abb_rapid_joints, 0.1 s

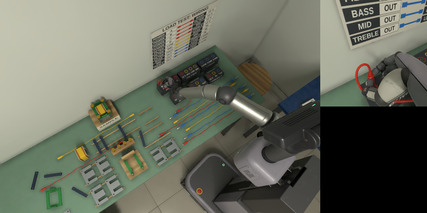R joints 102 -11 8 60 62 29 19, 723 -51 93, 67 40 -62, 46 -88 -7, 2, tips 15 28 91, 15 48 92, 5 38 52, -8 36 46. Torso joints 797. Base. Camera 232 446 1329, 28 -28 -92, -69 -72 1
MoveAbsJ [101.8,-10.8,8.0,59.6,62.2,29.1,18.9], vmax, fine, tool0;
g_MoveTo 2.1;
Set_thumb [15.0,28.4,90.8];
Set_index [15.3,47.7,92.5];
Set_middle [5.4,38.4,52.2];
Set_ring [-8.5,36.3,46.2];
Set_torso [796.7];
Set_base [0.0,0.0,0.0];

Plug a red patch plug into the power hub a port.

MoveAbsJ [100.4,-12.0,6.7,59.2,59.0,32.2,21.5], vmax, fine, tool0;
g_MoveTo 0.0;
Set_thumb [15.6,37.6,86.1];
Set_index [17.3,37.8,86.5];
Set_middle [5.4,38.5,52.2];
Set_ring [-8.5,36.4,46.6];
Set_base [-0.1,0.1,0.0];
